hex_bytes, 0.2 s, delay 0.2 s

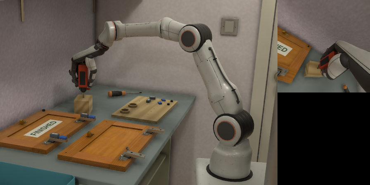R -246 449 1773, -5 100 4, -92 -6 40, 35, tips 7 39 174, 30 91 178, 7 100 179, -17 87 173, -40 90 155. Camera 1391, 1 26 96, 100 -3 0

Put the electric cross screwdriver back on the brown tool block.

80280080F800800800DAC7D779882880E83781C803832819800800800800800800
